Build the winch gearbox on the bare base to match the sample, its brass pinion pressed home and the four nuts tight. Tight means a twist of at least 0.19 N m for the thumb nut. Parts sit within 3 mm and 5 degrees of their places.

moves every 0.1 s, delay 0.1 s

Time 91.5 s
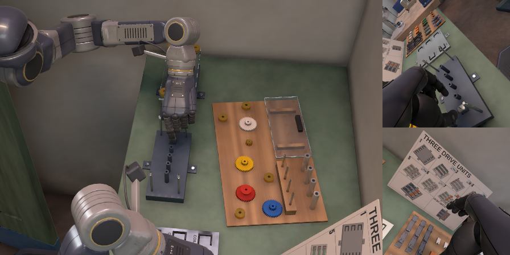C550 R503714349500600500600500491096t515488623i521606624m504606625r487607622l472604602e448721309 L494767475502600497509503600015t516472624i514427625m506456569r490461562l478461556e434743532

L522481501500491501500m500500502r500500502e516486499
L525492501500485501500m500500502l500500502e511492498
L529500501500483500500m500500502r500499502e510496497
L533505501501483500500m500500502l501500501e512497495
L535508501501482500500m500500502l501500501e514498493
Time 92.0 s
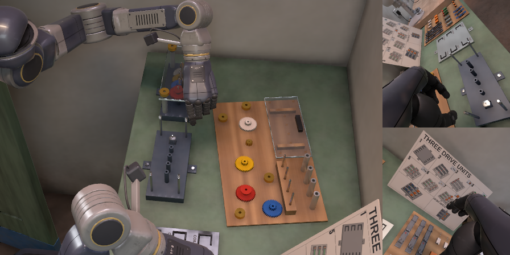C550 R503714349500600500600500491096t515488623i521606624m504606625r487607622l472604602e448721309 L509759476502600498485502599013t515472624i515433625m507457573r490460566l478461559e444736532

L537510501500482500500e514498493
L538511502500482500500
L537512502501482500500
L536513501501483500500
L534514501501484500500
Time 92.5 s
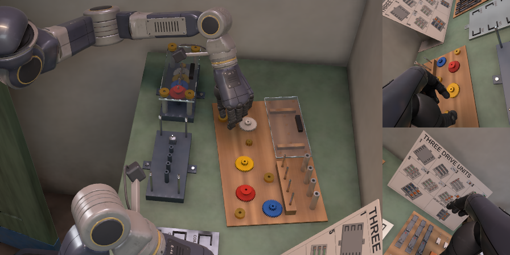C550 R503713349500600500600500491096t515488623i521606624m504606625r487607622l472604602e448721309 L528764477500600499456501590012t515472624i515433625m507457574r490460566l479461560e450735528

L527520501501487500500
L519526501501490499500e506505492
L510524501
L503517501
L499510500
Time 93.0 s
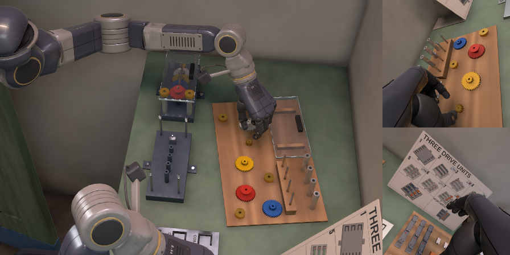C550 R503713349500600500600500491096t515488623i521606624m504606625r487607622l472604602e448721309 L542776478500600500438500578012t515472624i515433625m507457574r490460566l479461560e455738523

hold
L499500500
hold
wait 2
L499506499
L499513499
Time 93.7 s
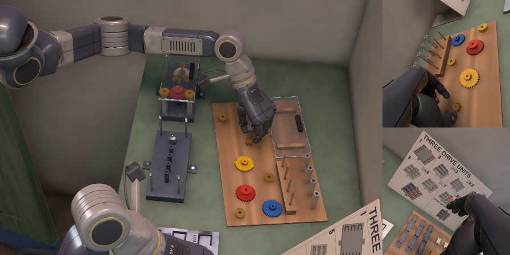C550 R503713349500600500600500491096t515488623i521606624m504606625r487607622l472604602e448721309 L542778478500600500438500578012t515472624i515433625m507457574r490460566l479461560e455738522

L499514500
L499511500500500501500
L499505500
hold
hold
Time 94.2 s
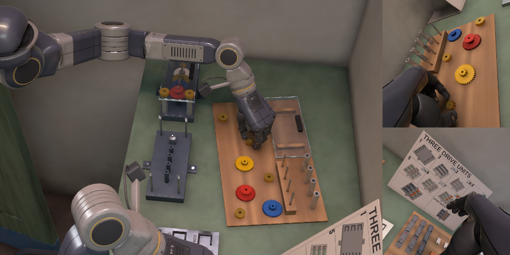C550 R503713349500600500600500491096t515488623i521606624m504606625r487607622l472604602e448721309 L542784477499600500438500578012t515472624i515433625m507457574r490460566l479461560e455741521

Lt500496500i500505500
hold
Lt500496500i500505500
Lt500496500i500505500
Li500505500
Lt500496500i501505500
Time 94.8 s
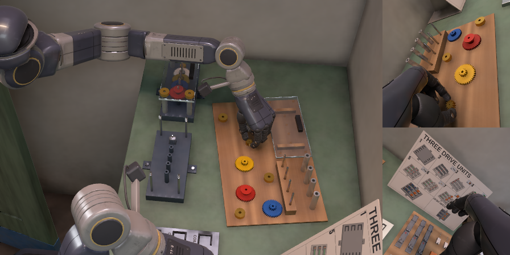C550 R503713349500600500600500491096t515488623i521606624m504606625r487607622l472604602e448721309 L542784477499600500438500578004t515467624i515440626m507457574r490460566l479461560e455741521

Lt501500500i500502500
Lt501496499i501505498m500500499r500500499l500500499
Lt500493498i501508497m500500497r500500497l500500497
L499500500t500493498
Lt500492498m500500497r500500497l501500497
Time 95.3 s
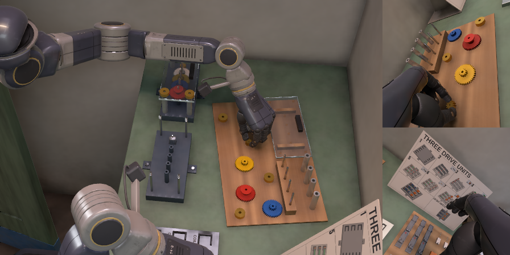C550 R503713349500600500600500491096t515488623i521606624m504606625r487607622l472604602e448721309 L542784477499600500438500578002t515467624i516442625m507457573r490460565l479460559e455741521

Lt501492498m500500497r500500497l501500498
Lm500500497r500500497l500500498
Lm500500497r500500497l500500498
hold
L499496500m500500497r500499498l500499498
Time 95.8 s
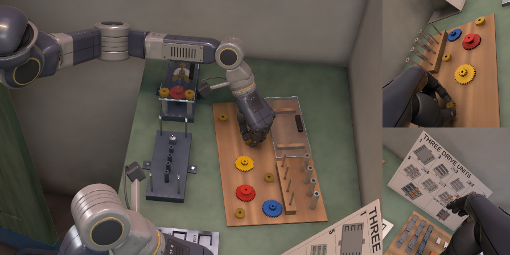C550 R503713349500600500600500491096t515488623i521606624m504606625r487607622l472604602e448721309 L542784478499600500438500578002t515466624i516442625m507456568r490460560l479460554e455741521

L499490500
L499478500
L498464500m500499498r499499499l500499499e505483506
L492459499500502500500e503480509
L483462499500505500500e498485509
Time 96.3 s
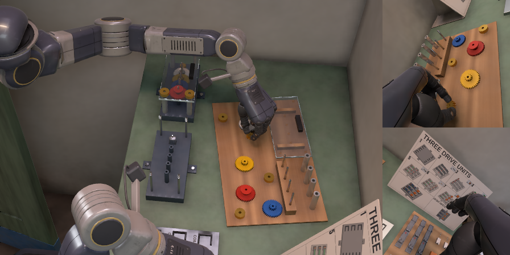C550 R503714349500600500600500491096t515488623i521606624m504606625r487607622l472604602e448721309 L542775478500600500438500578002t515466624i516442625m507456565r490459558l478459553e456737523

L473471498500509500500e492492510
L462482498500514500500e486499511
L455490497499517501500e482504511
L452492496499518501500
L451493496500518501500
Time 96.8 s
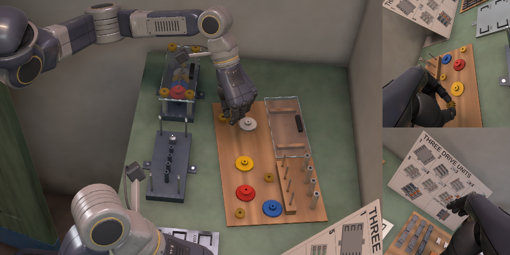C550 R503713349500600500600500491096t515488623i521606624m504606625r487607622l472604602e448721309 L523761476500600500458500591003t515466624i516442625m507455564r490458558l478459552e447735530

L451493497500518501500
L454497497500518502500e484504507
L460504497500517502500e487504505
L469513497500513501500
L479521498500507501500
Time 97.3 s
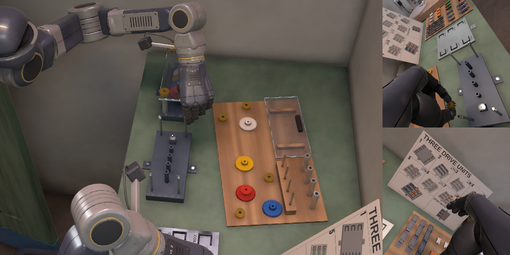C550 R502713349500600500600500491096t515488623i521606624m504606625r487607622l472604602e448721309 L501760475499600501487499599003t515466624i516442625m507455564r490458558l478459552e439737534

L488523499
L494520499
L498514499
L499506500
L499502500
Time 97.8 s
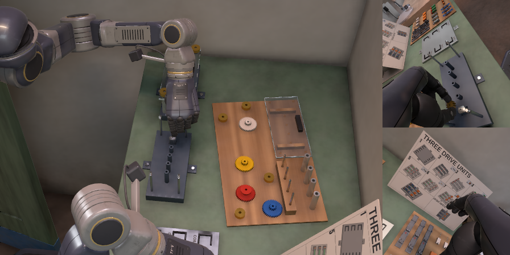C550 R503713349500600500600500491096t515488623i521606624m504606625r487607622l472604602e449721309 L495770474498600501493499600003t515466624i516442625m507455564r490458558l478459552e433745532

hold
hold
hold
L498501501
L496503502500500499500
L496504502
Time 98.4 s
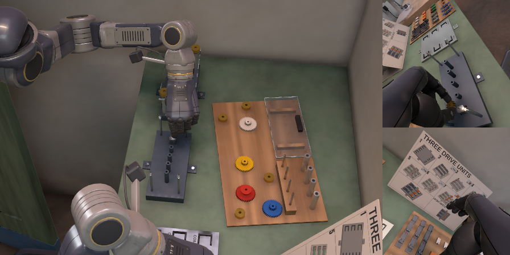C550 R503713349500600500600500491096t515488623i521606624m504606625r487607622l472604602e448721309 L495771475498600501493499600003t515466624i516442625m507455564r490458558l478459552e432745532

L496503502501500499500
L497503501
L499504500
L499504500
L499503500
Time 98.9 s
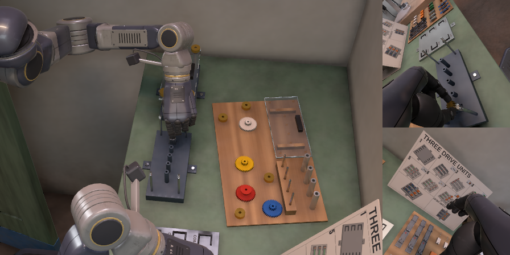C550 R503713349500600500600500491096t515488623i521606624m504606625r487607622l472604602e448721309 L494774475499600502493498600003t515466624i516442625m507455564r490458558l478459552e430747532

hold
L499501500
hold
hold
L499498500e501496502
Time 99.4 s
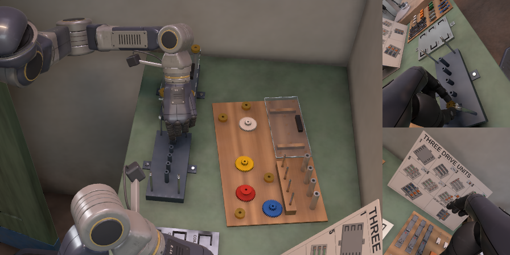C550 R503713349500600500600500491096t515488623i521606624m504606625r487607622l472604602e448721309 L493774475499600502493498600002t515466624i516442625m507455564r490458558l478459552e430747532

L499497500
hold
L499498500
hold
hold
